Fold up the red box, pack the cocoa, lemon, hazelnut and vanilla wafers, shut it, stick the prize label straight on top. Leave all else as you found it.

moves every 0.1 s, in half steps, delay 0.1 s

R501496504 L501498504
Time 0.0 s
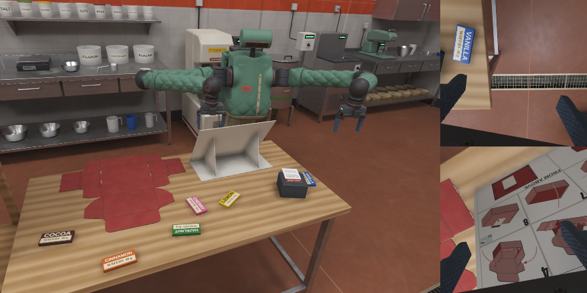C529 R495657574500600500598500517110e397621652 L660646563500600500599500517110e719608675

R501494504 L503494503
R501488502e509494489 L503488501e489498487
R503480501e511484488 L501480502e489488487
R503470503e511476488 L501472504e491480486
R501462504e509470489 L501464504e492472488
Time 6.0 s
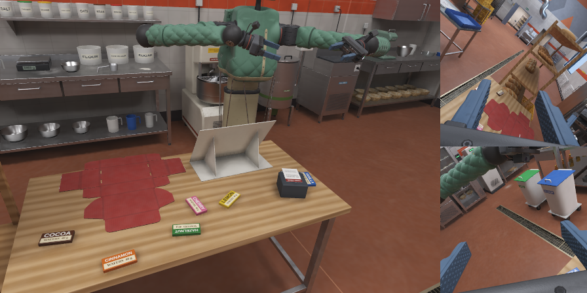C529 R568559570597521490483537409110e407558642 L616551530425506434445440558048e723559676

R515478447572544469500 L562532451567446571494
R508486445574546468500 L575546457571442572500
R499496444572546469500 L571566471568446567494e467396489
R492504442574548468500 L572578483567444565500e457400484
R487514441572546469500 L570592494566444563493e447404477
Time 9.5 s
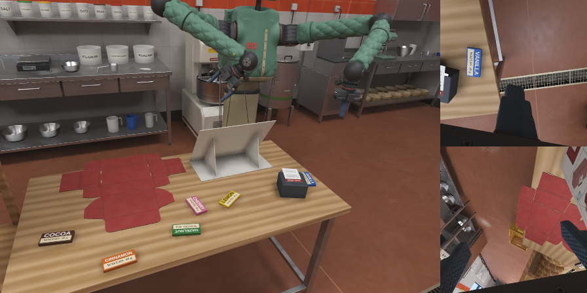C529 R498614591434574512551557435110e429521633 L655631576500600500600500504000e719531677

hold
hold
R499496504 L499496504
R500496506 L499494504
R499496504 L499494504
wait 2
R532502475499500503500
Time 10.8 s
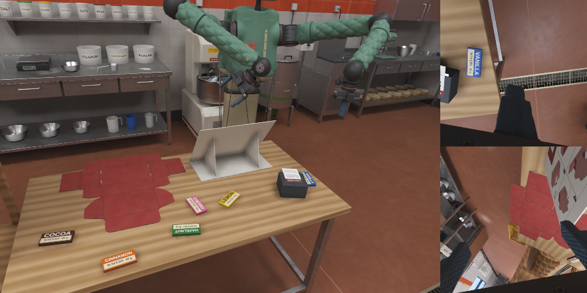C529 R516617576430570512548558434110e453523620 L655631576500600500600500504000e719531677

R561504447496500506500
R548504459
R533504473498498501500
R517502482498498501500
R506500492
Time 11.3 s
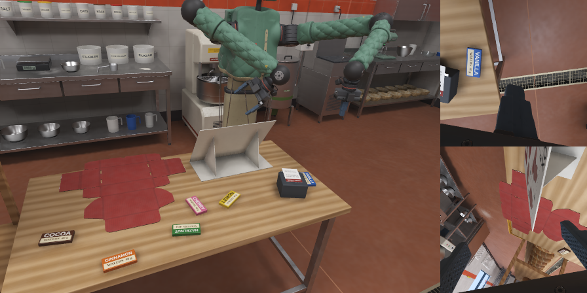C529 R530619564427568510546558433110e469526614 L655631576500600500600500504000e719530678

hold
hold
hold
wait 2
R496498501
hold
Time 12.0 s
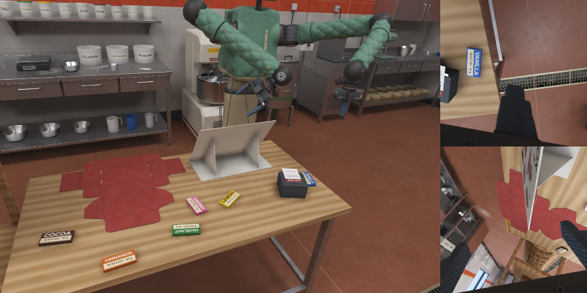C529 R531619563427568509546558433110e470526614 L655631576500600500600500504000e719530678

hold
hold
B500499500
B500496500
B500492501
B500489502
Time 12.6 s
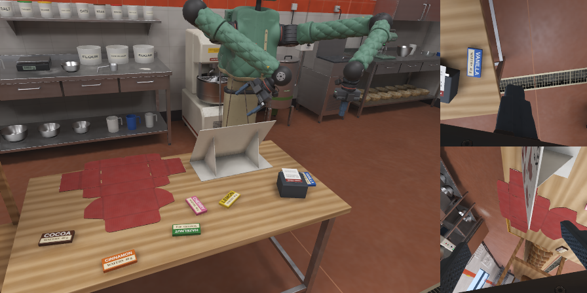C529 R529619563427568509546558433110e468526614 L654631576500600500600500504000e718530677

R492498502 B499484502
B499480503
B500476504
B500473504
B499469504
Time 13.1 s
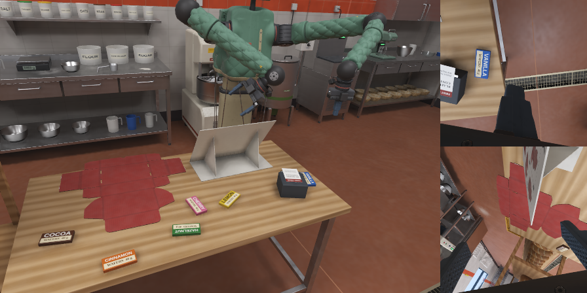C529 R521619561427568509547558433110e460526612 L646631575500600500600500505000e710530677

B499465504
B499461505
B499458506
B499455506
B499452506
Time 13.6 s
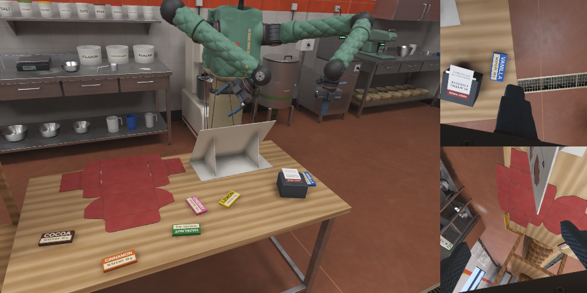C529 R503619557427568507548558434110e440526606 L627631574500600500600500508000e688530677

B499450507
B499446507
B499445507
B498441508
B498440508
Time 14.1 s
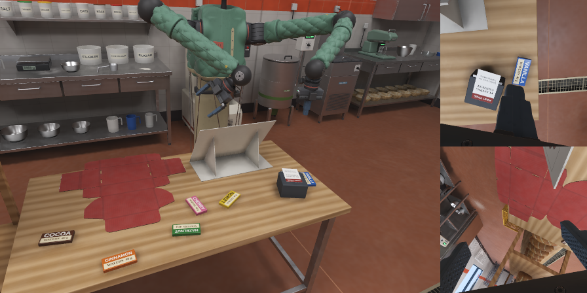C529 R480619550427568505550558436110e416526598 L604631571500600500599500510000e661530677

B499438508
B499437509
B499435509
B499435508
B498432509
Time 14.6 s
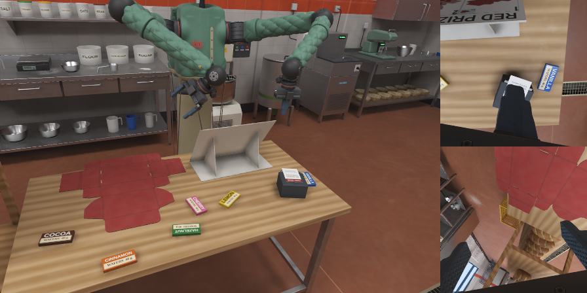C529 R453619543427568503552558437110e387526588 L576631567500600500599500514000e630530674

B498434509
B499433509
B499432509
B499433509
B499433509
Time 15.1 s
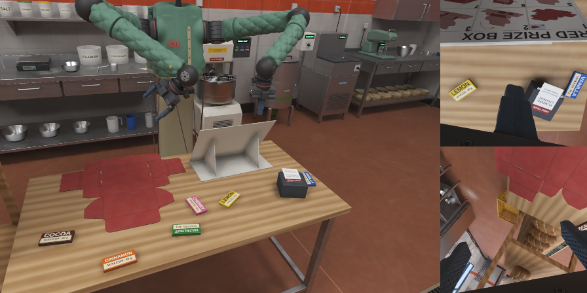C529 R424619533427568500554558439110e358526577 L547631562500600500599500517000e597530671

B499433509
B498434509
B498436509
B499436509
B499438508
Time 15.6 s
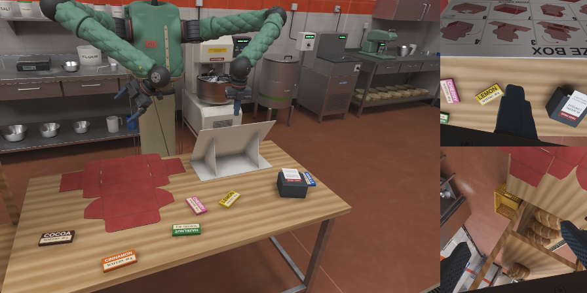C529 R398619524427568497556558441110e329526564 L519631557500600500598500520000e566530667

B499440508
B499442508
B499445507
B498447507
B499450507
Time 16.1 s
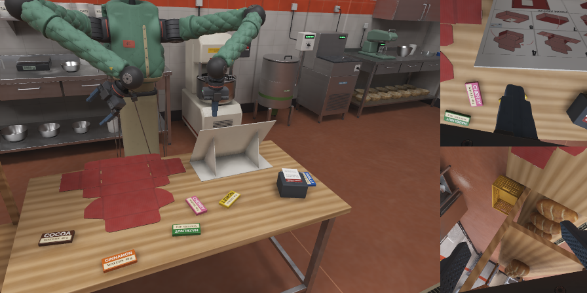C529 R374619514427568496558558443110e305526553 L494631550500600500597500523000e538530663

B499454506
B499456506
B499459506
B499462505
B499466504
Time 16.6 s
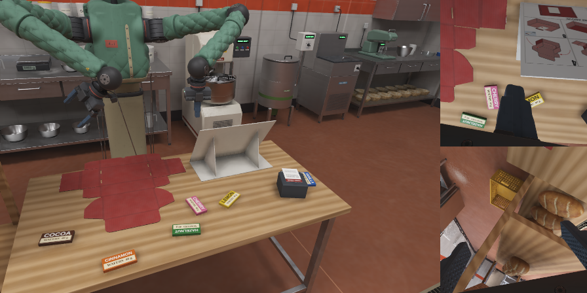C529 R357619506427568494559558444110e287526544 L476631546500600500597500525000e517530659

B499470504
B499474504
B500477503
B500482502
B500486502
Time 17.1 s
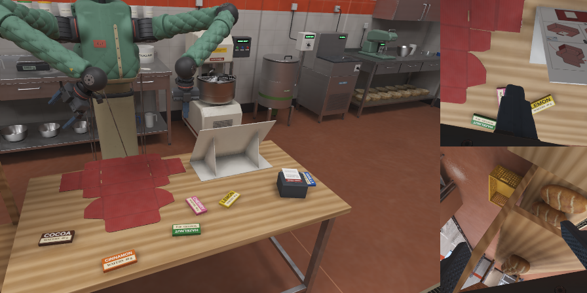C529 R346619502427568493560558445110e276526538 L465631542500600500596500526000e506530656

B500489502
B500493501
hold
hold
hold
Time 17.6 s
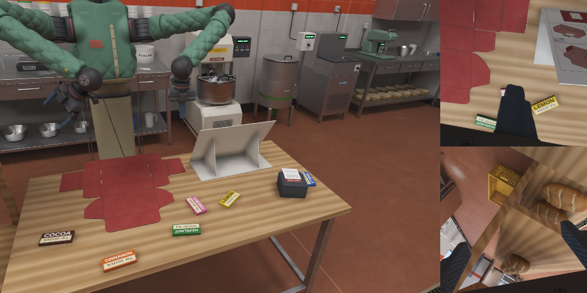C529 R344619501427568493560558445110e274526537 L463631542500600500596500527000e503530655

hold
hold
hold
R496506501501498497481 L494504502
R501548502512486486500 L487546500500498500500
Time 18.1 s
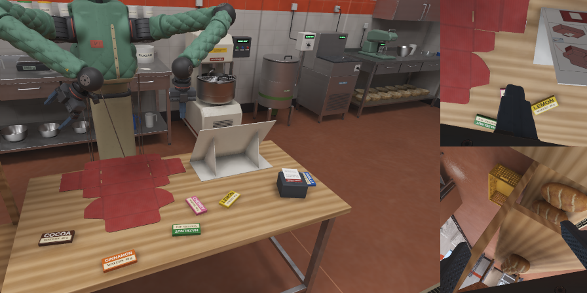C529 R345620501428569493560558445110e273526537 L463631542500600500596500527000e503531655

R504594501522472472462e480568483 L480592498500496500500e485550448
R504618499527466466500e471580482 L478616497500494500500e481562441
R506618498527466466471e470582484 L477614495e482566443
R507616502524464465500e469584487 L479614498500496500500e480568443
R509614503522462464481e469586489 L477614499500494500500e475572443
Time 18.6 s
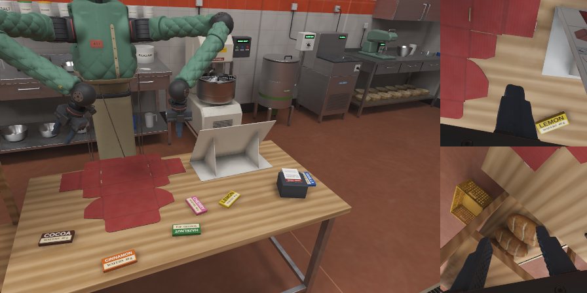C529 R347649500452588493587546480054e263543534 L458661541500600500595500531000e500543645

R508612504520462464500e468588493 L477612501499494498500e477578447
R508614504518462465481e471588495 L477610501497496499500e473580448
R509614501516460463500 L481598500498496501500e482594464
R509610501512460465491e489560499 L485582499500496500500e485594473
R509594501509466468500e478584505 L491556499e487556479
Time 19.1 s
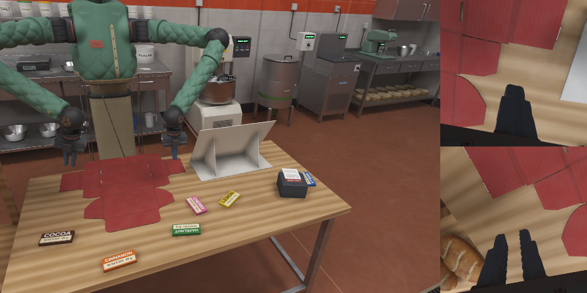C529 R350681501484599497597516519005e252561533 L453689540500600501594500535000e497562637

R509576503508470472495e477592505 L494534500e483540478
R499556504507480481500 L496512501
R501530502503488489500 L497502503500498500500
R503512503
hold
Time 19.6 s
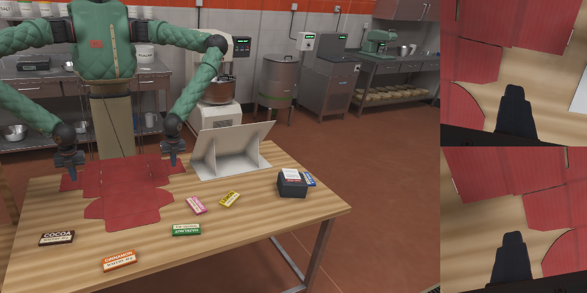C529 R351694501500600500593500536000e246573535 L452694540500600500593500536000e496566636

hold
R499496503
hold
hold
R501496502
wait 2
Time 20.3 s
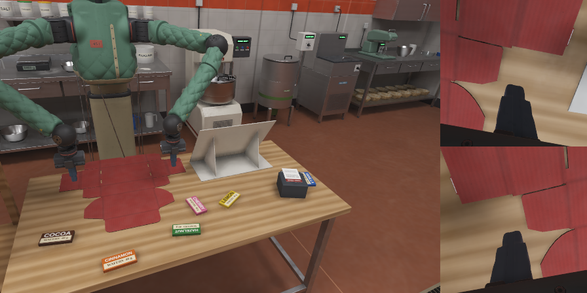C529 R351694501500600500593500536000e246574535 L452694540500600500593500536000e496566636

hold
R499534503 L496536501
R498572501e537554499 L493572498
R498586501e542558499 L495586497
R499574498e538552500 L499574498
R499548503 L499550503e486564494
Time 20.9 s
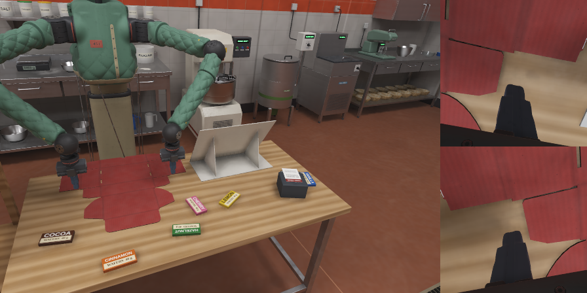C529 R351706501500600500593500536000e250581535 L452706539500600501593500536000e493574632

R499526504 L497526505e492558502
R499506504 L500508506
L499500504
R498500501
hold
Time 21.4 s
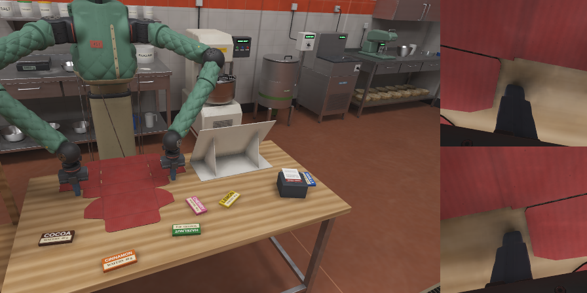C529 R351714501500600500593500536000e253585535 L452714539500600500593500536000e492583633

R500500500 L498500501
R504498501 L496498499
R509496503 L491496497
R509498503 L489498497
R506502504 L491502499
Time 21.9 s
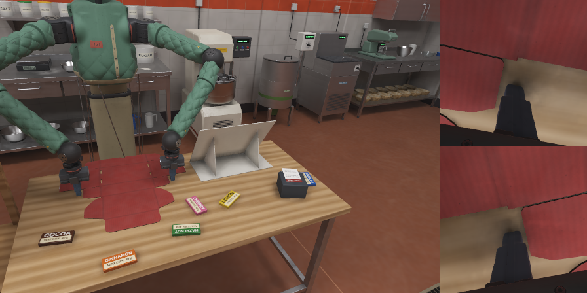C529 R353714501500600500593500536000e254585535 L450714538500600501593500536000e492583632

R511502507 L487502498
R518500509 L482500495
R515500508 L484500497
R511498507 L489498497
R511490503 L487490494
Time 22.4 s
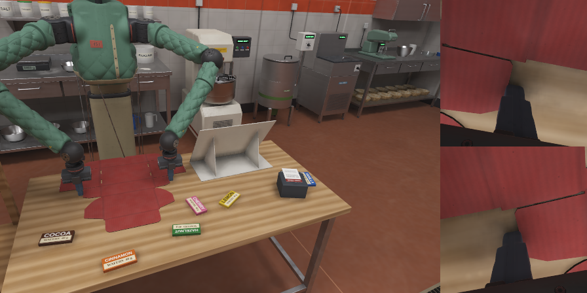C529 R354714501499600500594501535000e255586535 L449714538501600501593499536000e491583631

R510484497 L486484488
R508484485 L484484478
R505486477 L481486468
R507478477 L478478465e468510466
R512468484 L475468468
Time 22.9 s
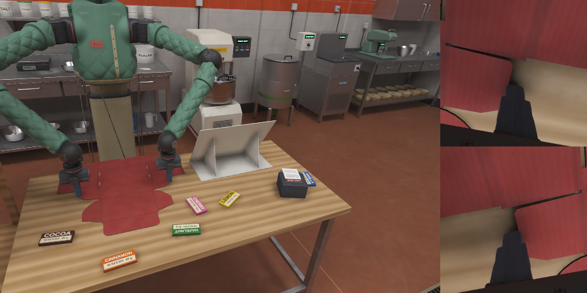C529 R354711496498600499594502535000e255585535 L448711532502600501593498536000e488582628

R519462494 L475462474
R523466505 L474466485
R528472510 L471472488
R526480510 L474482490
R520492508e523508499 L479494492
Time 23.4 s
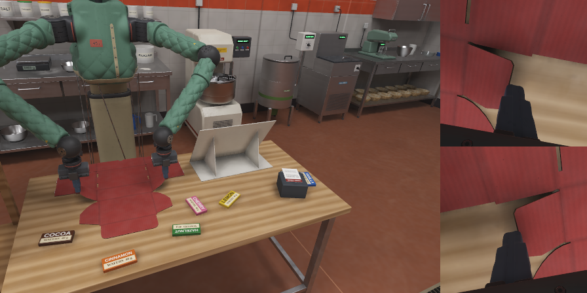C529 R357703495498600499593502535000e256581534 L444703528502600501593498536000e486578625

Re520512498
Le489518491
hold
hold
R484508497492500482500 L513508508482500508500
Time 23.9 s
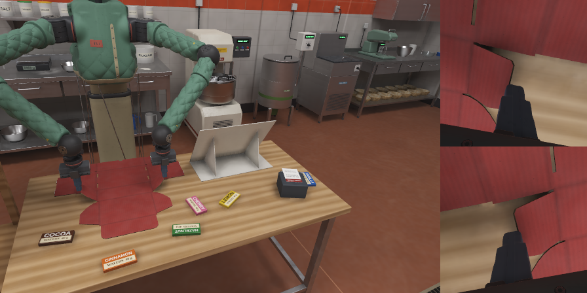C529 R357702495498600499593502535000e257580534 L443702528502600501593498536000e486578625

R463510489484500469500 L535510516466500513500
R461514489480502464500 L537514518462498512500
R478510497479504467500 L521510512461496510500e534526552
R486522502482504470500 L509522510465496509500e521532539
R494530502487504473500 L504530505472496511500e509546527
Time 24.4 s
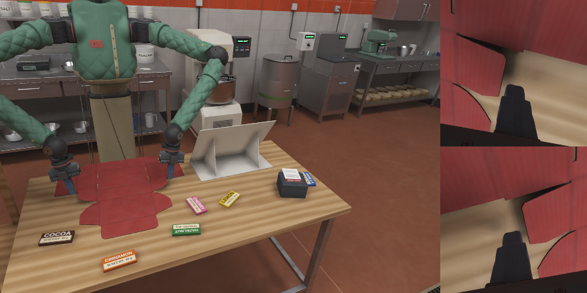C529 R351707492526595483592481535000e236584539 L450707530492595470592518535000e499582642

R503534503493502479500 L496532501483498512500e497548509
R516520505498500488500 L486522494490500509500e490532495
R520510510500500494500 L479512494
R523494512 L477494495
R521478512e529496491 L475480493
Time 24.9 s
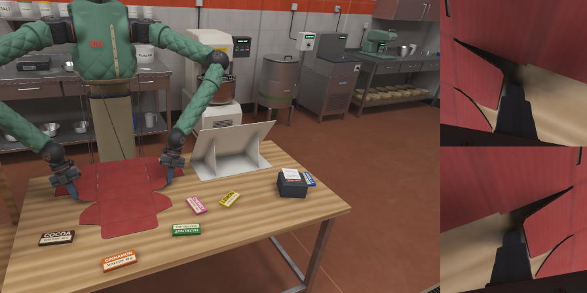C529 R354712493536591480590472535000e235590540 L446712529487592462590527534000e499587644

R521470512 L475472495
R530468516 L468468491
R535472518502500499500 L461472489
R542476520503500497500 L454474487499502504500
R541476516504500492500 L458474486497500509500e484506478
